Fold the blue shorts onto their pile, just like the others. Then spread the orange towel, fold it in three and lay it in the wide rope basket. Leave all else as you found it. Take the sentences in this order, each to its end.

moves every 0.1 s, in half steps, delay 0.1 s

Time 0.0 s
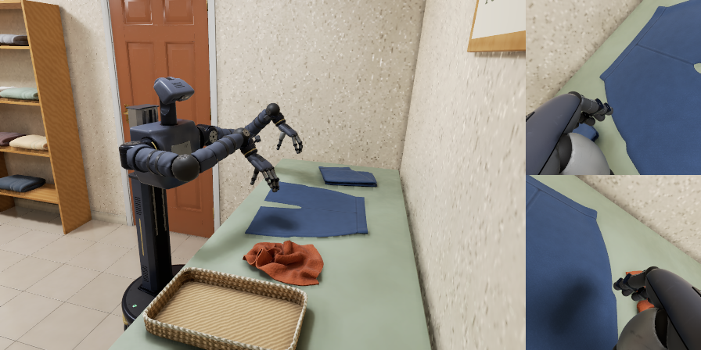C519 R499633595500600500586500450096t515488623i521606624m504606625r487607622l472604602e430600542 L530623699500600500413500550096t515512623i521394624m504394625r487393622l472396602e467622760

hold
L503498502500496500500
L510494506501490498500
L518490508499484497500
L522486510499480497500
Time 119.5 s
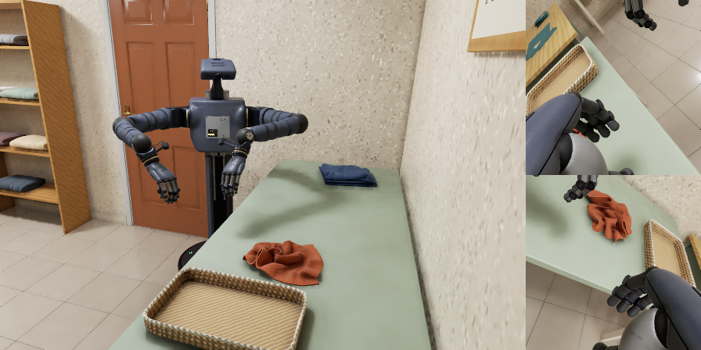C519 R403634560500600500584500446046t515516624i521578625m504578626r488578621l472580609e341584639 L461634579500600500543500591047t515484624i521422625m504422625r488422622l472420609e534580651

B500500438
B500500442
B500500446
B500500450
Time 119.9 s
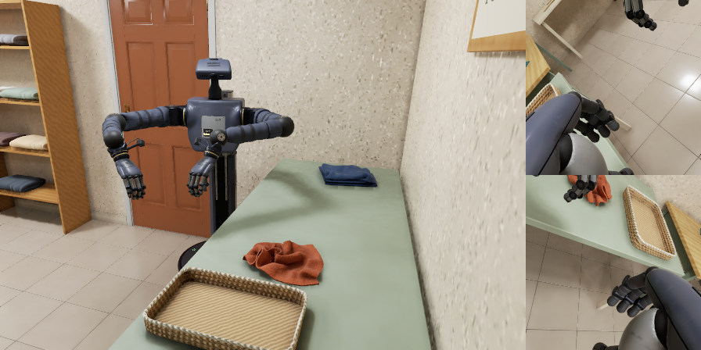C519 R372634569500600500572500431046t515516624i521578625m504578626r488578621l472580609e325584658 L431634576500600500559500581047t515484624i521422625m504422625r488422622l472420609e517580634

R503498499 L502500501 B500500454
L502500501500498500500 B500500459
B500500463
L502498501 B500500468
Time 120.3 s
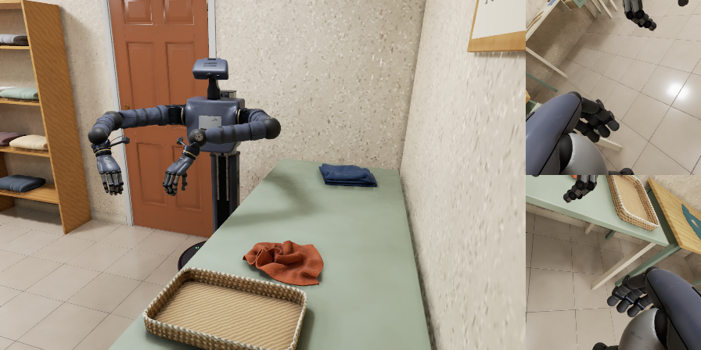C519 R349634579500600500562500421046t515516624i521578625m504578626r488578621l472580609e315584674 L410634578500600500569500572047t515484624i521422625m504422625r488422622l472420609e502580623

B500500473
B500500479
R503500499 L503500499 B500500484
R504500498 L504500498 B500500489
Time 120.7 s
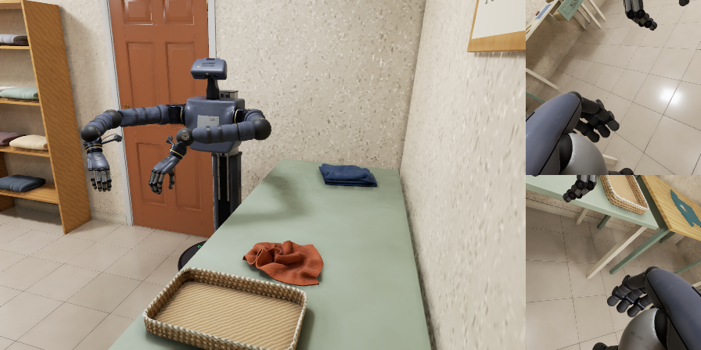C519 R337634587500600500555500417046t515516624i521578625m504578626r488578621l472580609e311584684 L397634581500600500575500567047t515484624i521422625m504422625r488422622l472420609e493580618

B500500493
hold
hold
hold
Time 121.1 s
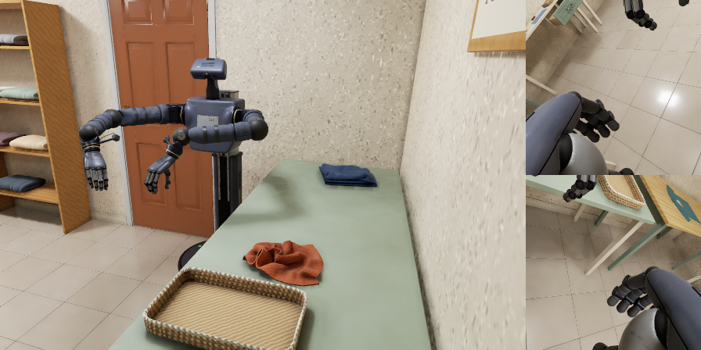C519 R334634589500600500553500415046t515516624i521578625m504578626r488578621l472580609e310584686 L394634582500600500576500565047t515484624i521422625m504422625r488422622l472420609e490580617

hold
B503500500
B508500500
B515500500
B522500500
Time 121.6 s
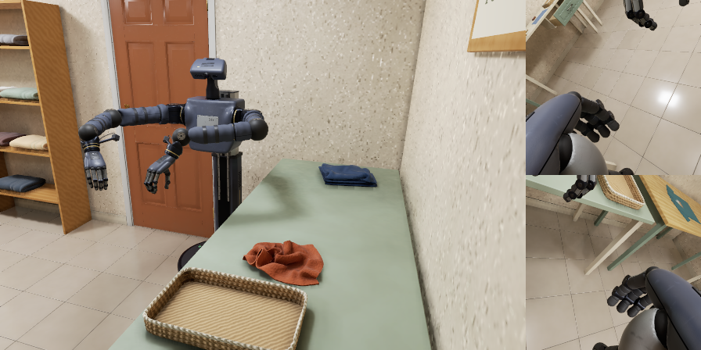C519 R333633588500600500553500415046t515516624i521578625m504578626r488578621l472580609e309584685 L393633581500600500576500565047t515484624i521422625m504422625r488422622l472420609e490580615

B528500500
B534500500
B540500500
B545500500
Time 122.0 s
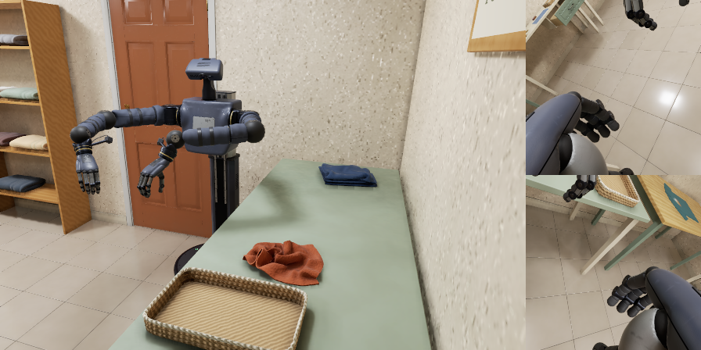C519 R329634577500600500553500415046t515516624i521578625m504578626r488578621l472580609e306584674 L389634570500600500576500565047t515484624i521422625m504422625r488422622l472420609e486580605

B550500500
B554500500
B558500500
B562500500
